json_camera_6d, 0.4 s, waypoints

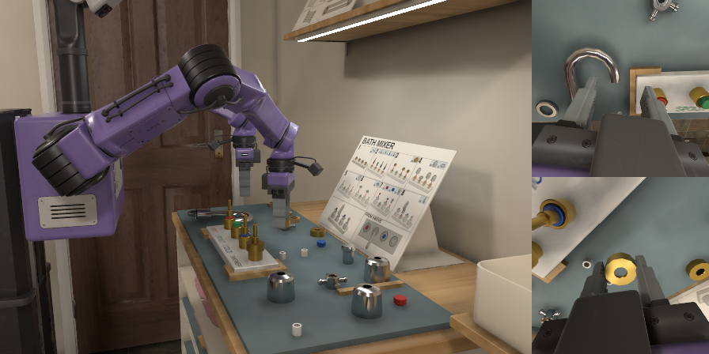R 39 106 1158, 1 98 18, 23 -17 96, 40. L -61 36 1357, 1 98 18, 7 18 -98, 60. Base. Camera 395, -1 -98 -17
{"right": {"position": [0.039, 0.106, 1.158], "rotation": [-0.973, -0.027, 0.231, 0.232, -0.174, 0.957], "gripper": 0.040}, "left": {"position": [-0.061, 0.036, 1.357], "rotation": [0.997, -0.020, 0.069, 0.071, 0.176, -0.982], "gripper": 0.060}, "base": [0.000, 0.000, 0.000]}

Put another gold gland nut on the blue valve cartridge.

{"right": {"position": [-0.003, 0.078, 1.132], "rotation": [-0.818, 0.109, -0.564, -0.575, -0.139, 0.807], "gripper": 0.030}, "left": {"position": [-0.061, 0.036, 1.357], "rotation": [0.997, -0.020, 0.069, 0.071, 0.177, -0.982], "gripper": 0.060}, "base": [0.000, 0.000, 0.000]}
